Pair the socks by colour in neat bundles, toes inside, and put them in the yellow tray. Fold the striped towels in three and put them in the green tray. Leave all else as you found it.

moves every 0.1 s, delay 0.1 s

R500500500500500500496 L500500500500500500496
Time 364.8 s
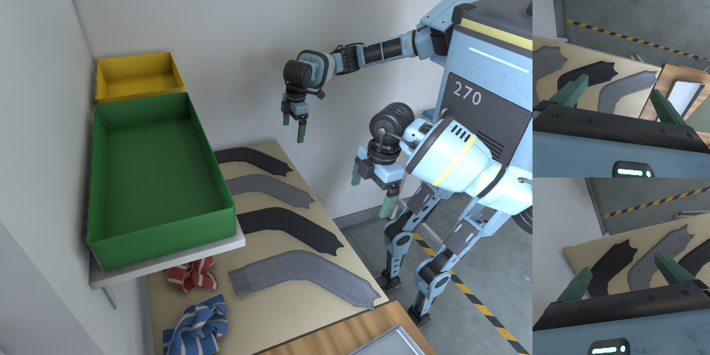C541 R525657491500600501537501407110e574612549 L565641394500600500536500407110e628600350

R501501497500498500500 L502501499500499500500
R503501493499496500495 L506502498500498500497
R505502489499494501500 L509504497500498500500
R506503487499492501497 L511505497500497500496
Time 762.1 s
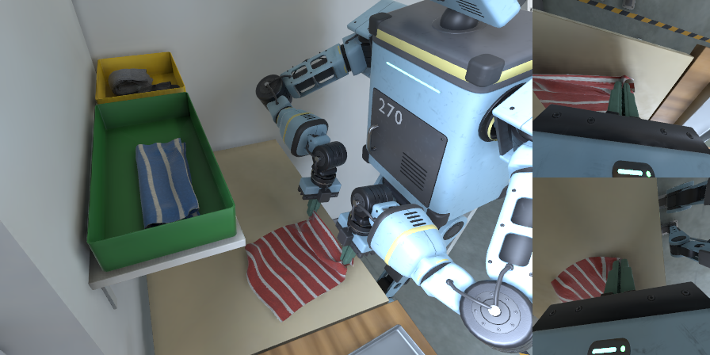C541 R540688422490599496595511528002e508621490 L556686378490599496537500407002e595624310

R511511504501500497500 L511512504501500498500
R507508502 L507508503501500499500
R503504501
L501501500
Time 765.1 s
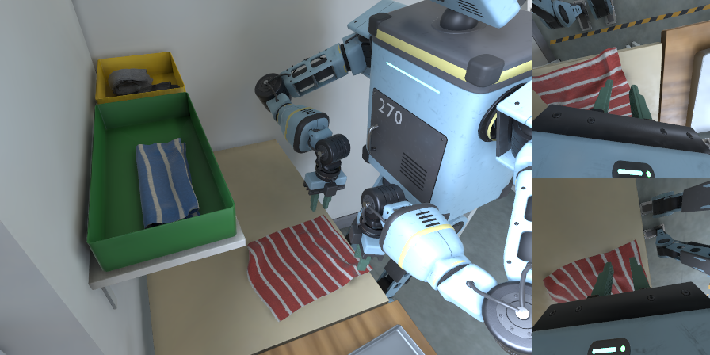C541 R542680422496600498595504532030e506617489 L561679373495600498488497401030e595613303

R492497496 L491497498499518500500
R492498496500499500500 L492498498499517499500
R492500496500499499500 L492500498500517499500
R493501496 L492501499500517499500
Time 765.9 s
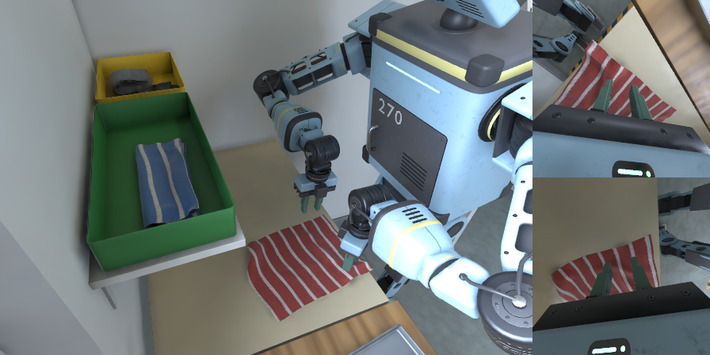C541 R536679419497600498594503535033e505615488 L554678371497600499439497421030e590607304

R493501496500499499500 L492501499501518499500e494494501
R493501497e497496499 L492502499500516499500
R494501497500500499500 L493501499500514499500
R494500497500499499500 L493500499500514499500
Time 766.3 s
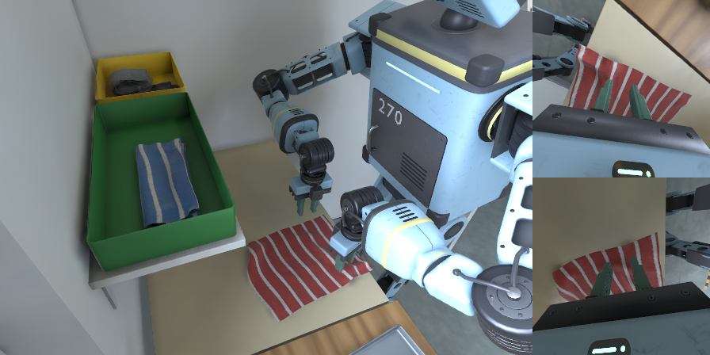C541 R532680417498600499593502536033e504613487 L550678370498600499421498439030e587605304

R494501497501499499500 L494501499500514499500
R495501497 L494501499500513499500
R495501498 L494501499500511499500
L497501500500506500500
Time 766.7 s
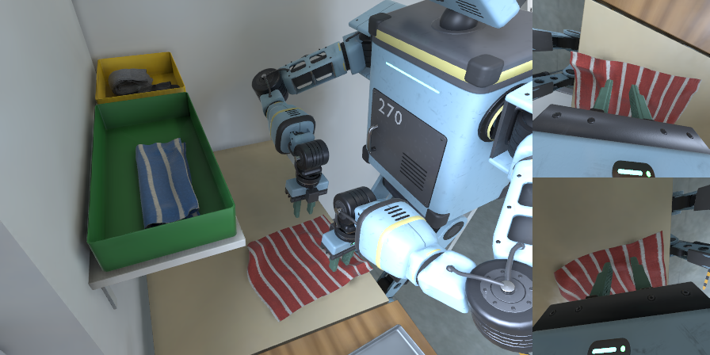C541 R530680416500600500593500537033e504613487 L548678370500600499410500456030e585604305

L499500500500502500500
hold
hold
R500509497500499499500 L504509500500496500503
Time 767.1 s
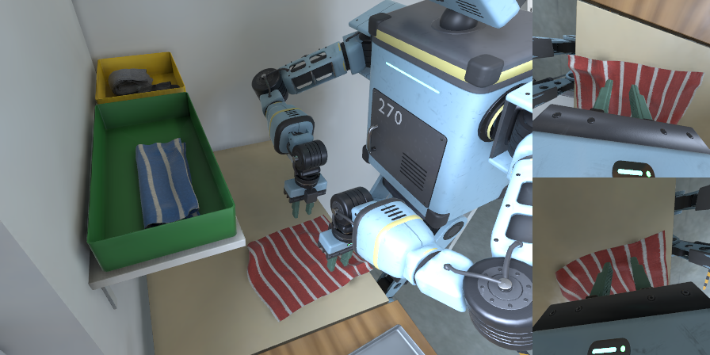C541 R530680415500600500593500537033e504613487 L547679370500600500408500460030e585604305

R500518494500498499500 L508518501500493500500
R500523494500497500500 L508523501500493500500
R500523495 L506522501500494501500
R499522497 L504521500
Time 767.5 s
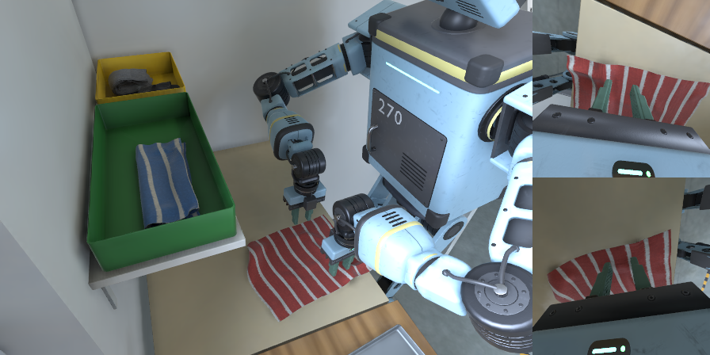C541 R530688413500600500592500540033e506617484 L550686370500600499412500452033e587609306

R500519499 L501519500
R500514500 L500515500
R500510500 L500510500
R500505500 L500505500
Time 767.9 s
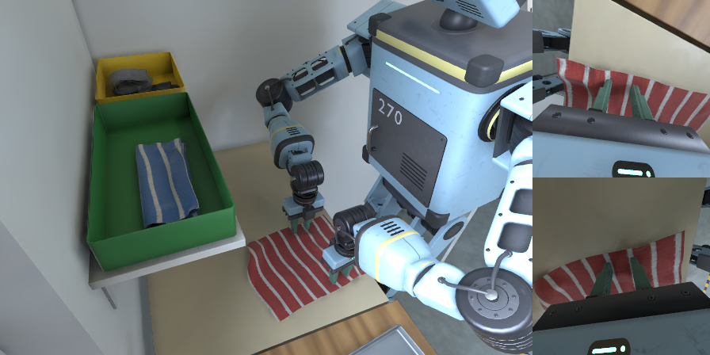C541 R530695413500600500592500540033e508620484 L550694370500600499413499450033e587613307

hold
hold
hold
R500503500
R500503500500500500495 L500501500500500499494
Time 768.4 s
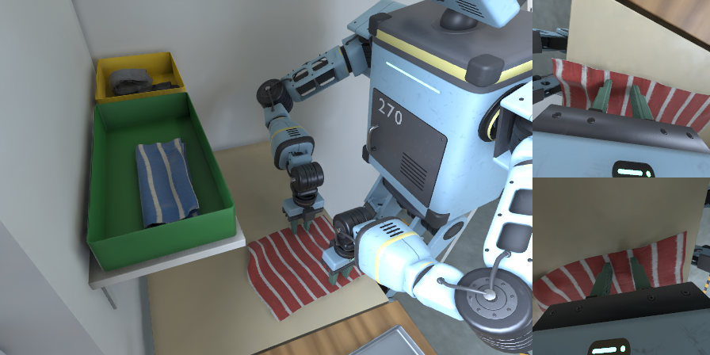C541 R530696413500600500592500540033e508620484 L550694370499600499413499450033e587613307

hold
hold
hold
R500503501500500500493 L500501500501500500494
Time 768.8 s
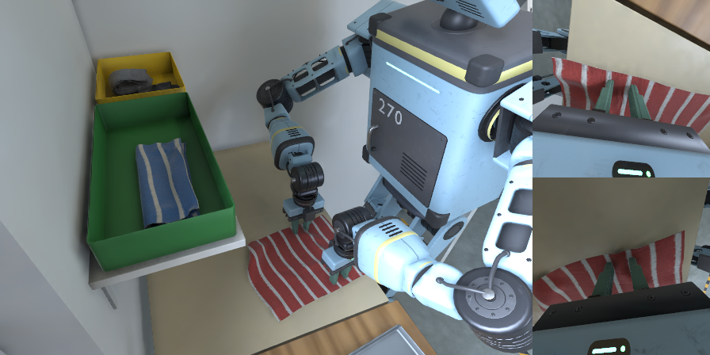C541 R530696413500600500592500540028e508620483 L550694370500600499413500451027e587613307

hold
L500501500500500500500
hold
hold
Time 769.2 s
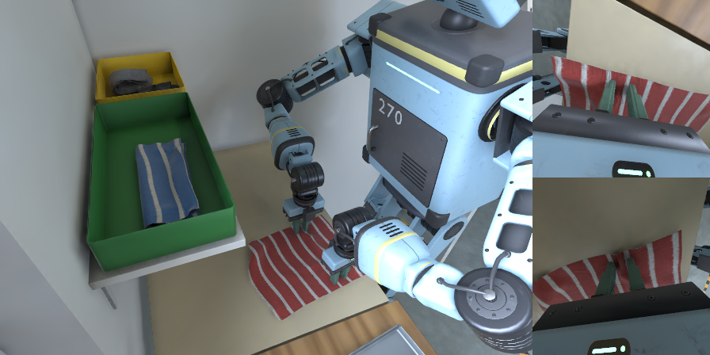C541 R530695413500600500592500540021e508620483 L550694370500600499413499451021e587613307

R499503500500500500495 L500501500500500500494
hold
hold
R499503501499500500494 L501501500500500499494
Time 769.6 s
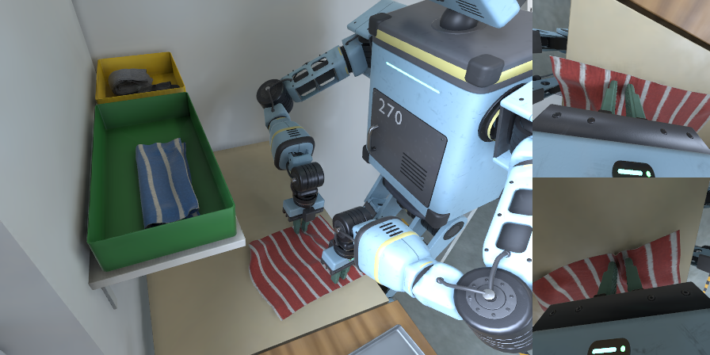C541 R530696413500600500591500540016e508620483 L550694370499600499413499451016e587613307

hold
hold
R500503501500501500497 L500501500501500500497
hold
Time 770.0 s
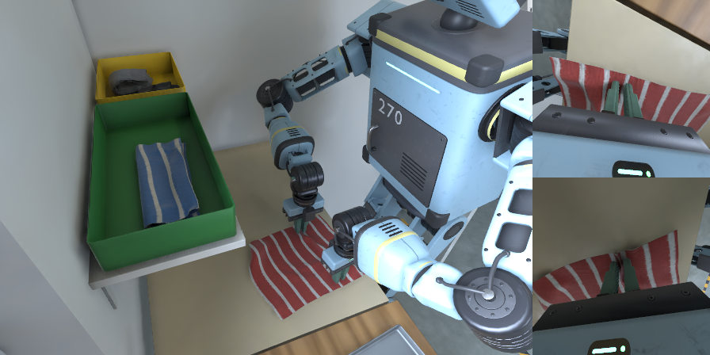C541 R530695413500600499592500540005e508620484 L550694370500600500413500451005e587613307

hold
R500503501501500500495 L500501499500499500495
hold
R500503501500500500500
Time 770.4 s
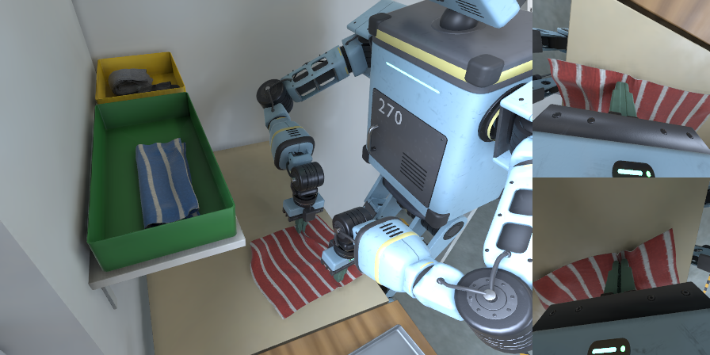C541 R530695413500600500592500540002e508620483 L550694370500600500413500450000e588613307

hold
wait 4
L501501500500500500510
hold
hold
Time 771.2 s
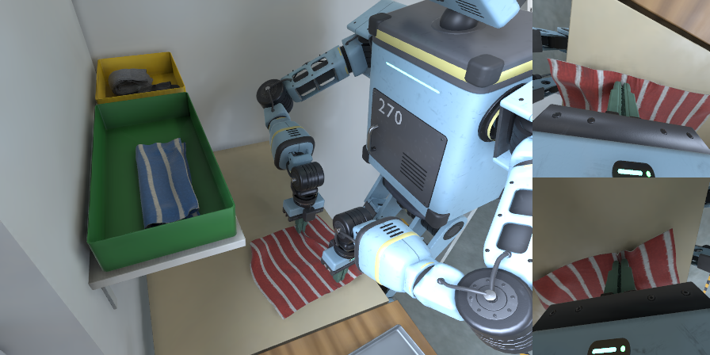C541 R530695413500600500592500540002e508620484 L551694371499600500413500450010e588613307

L499501499500500500497
hold
hold
L500501499499500499506
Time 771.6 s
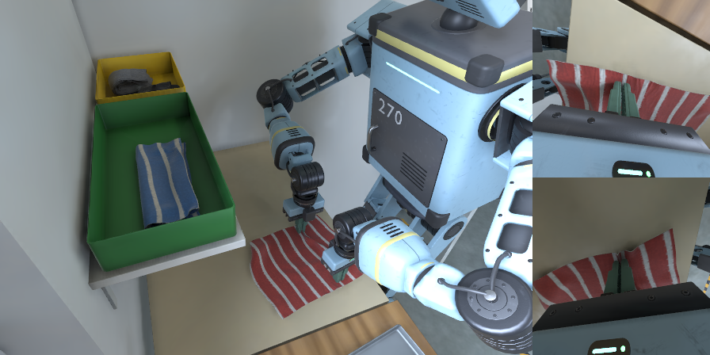C541 R530695413500600500592500540002e508620484 L550694370499600500413499450004e588613307

hold
L500501500500500500500
hold
hold
hold
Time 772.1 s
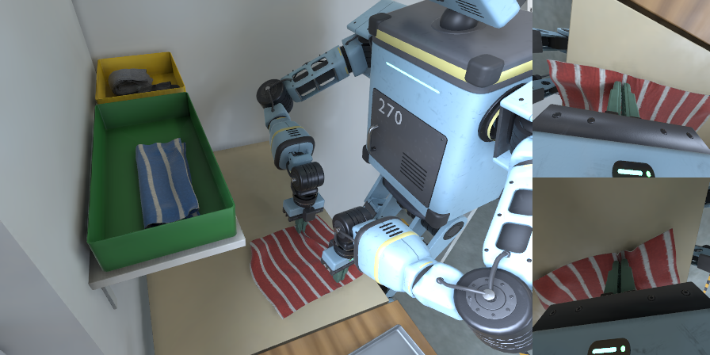C541 R530695413500600500592500540002e508620484 L550694370500600499413500450004e587613307

hold
L500501499500500500497
hold
hold
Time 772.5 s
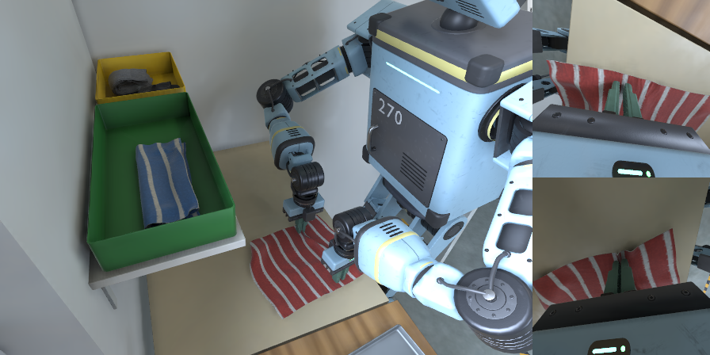C541 R530695413500600500592500540002e508620484 L550694370500600499413499450003e587613307

L500501500500500500506
hold
hold
hold
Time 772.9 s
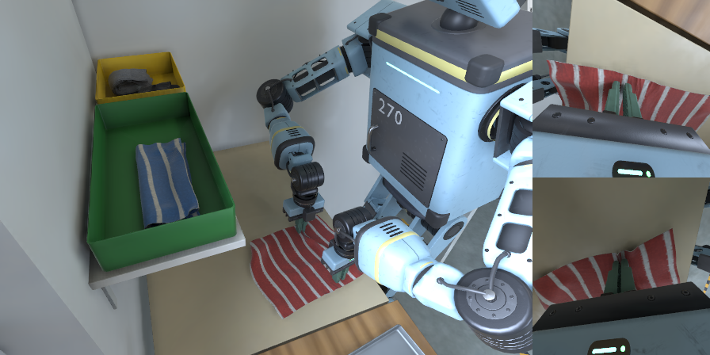C541 R530695413500600500592500540002e508620484 L550694370500600499413499450008e587613307

L500501499500500500509
hold
hold
hold
L500501500500500500509
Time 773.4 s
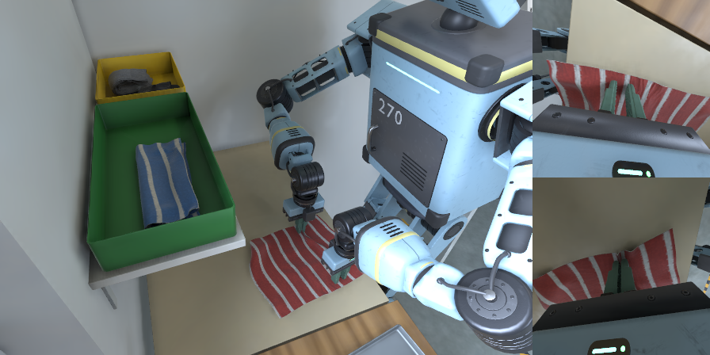C541 R530695413500600500592500540002e508620484 L550694370499600499413499450017e588613307

hold
hold
hold
L500501499500500499509
hold
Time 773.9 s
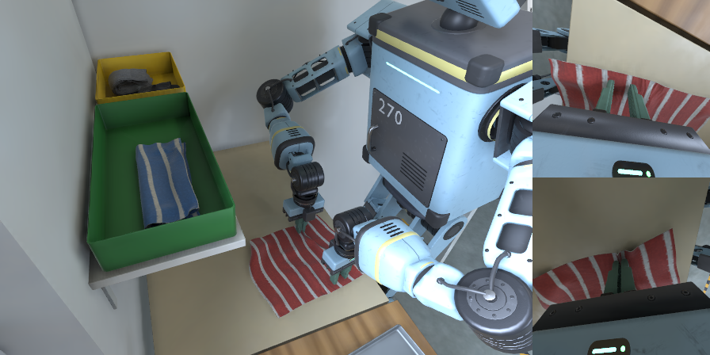C541 R530695413500600500592500540002e508620484 L551694371500600499413499450032e587613307

L499501499500500500500
Le498497500
L500502500
L500503500500500501500
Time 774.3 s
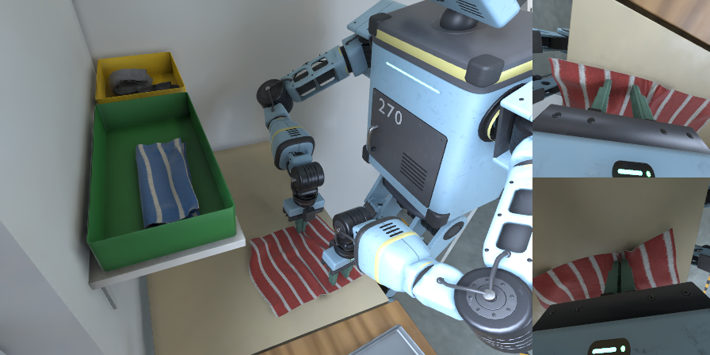C541 R530695413500600500592500540002e508620484 L550694370500600499413499450034e587612307

L500503500
L500503500500500501500
L500503500500500500493
hold
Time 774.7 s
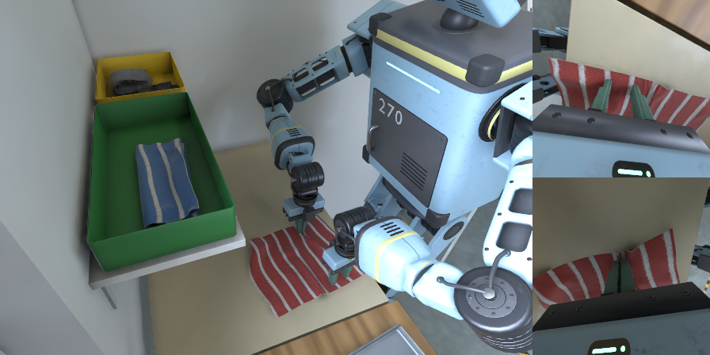C541 R530695413500600500592500540002e508620484 L550694370498600499413498450034e587612307

L500503499500500500490
hold
L500503499499500500503
hold
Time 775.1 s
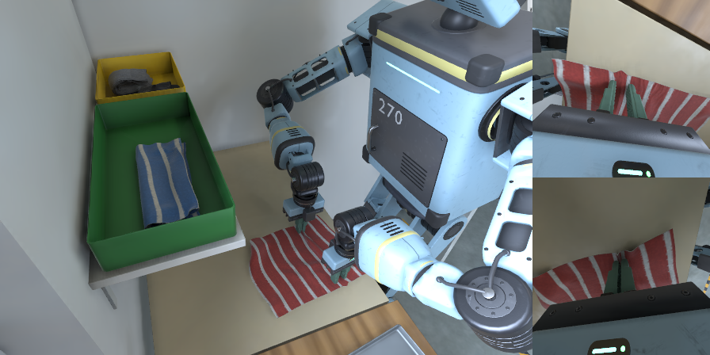C541 R530695413500600500592500540002e508620484 L550694371499600499413498451021e587612308

L500503499500500500493
hold
hold
hold
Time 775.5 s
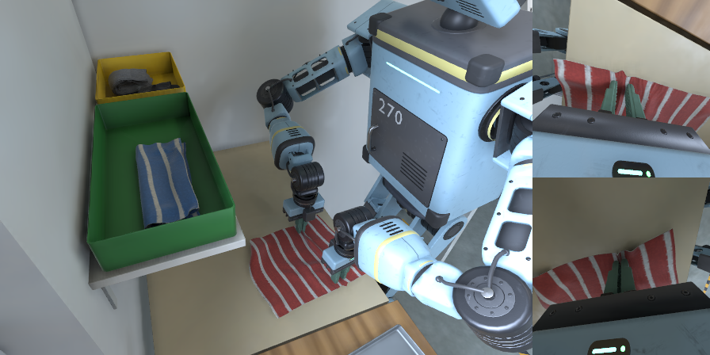C541 R530695413500600500592500540002e508620484 L550694371499600499413498451016e587612307

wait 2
L500503499500499500494
hold
L501503499500500500500
hold
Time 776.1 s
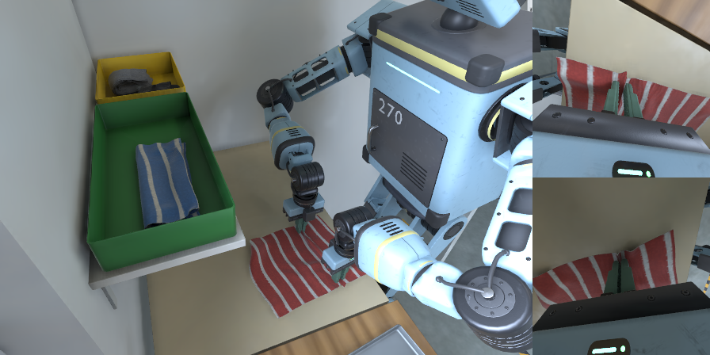C541 R530695413500600500592500540002e508620484 L550694371498600499413498450010e587613307

L500503499500500500497
hold
L500503499500500500503
hold
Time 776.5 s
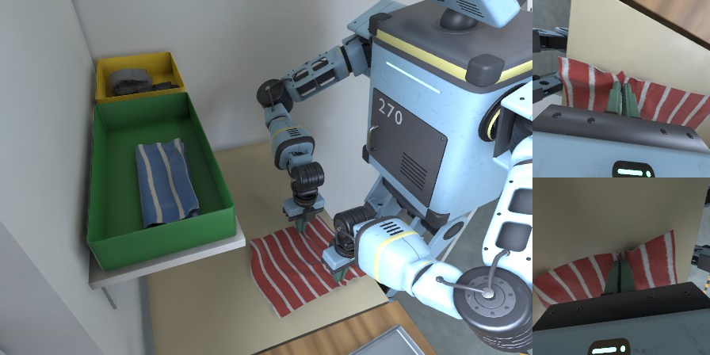C541 R530695413500600500592500540002e508620484 L550694371498600499413498450006e587613307

L501503499500500500495
hold
hold
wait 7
R498497500500500501500 L498497498499501501500
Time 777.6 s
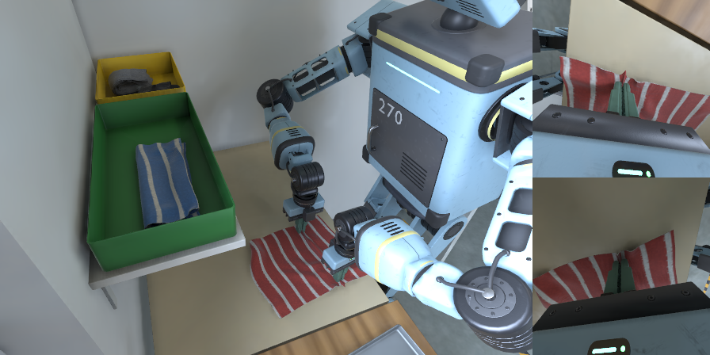C541 R530695413500600500592500540002e508620484 L550694371498600499413498451002e587613307

R497491500499500502500 L494490497499502502500
R494483500498501504500 L491483497498503503500
R493478500498502505500 L489478497498504504500
R493475500498501506500e493485501 L488475497498505505500
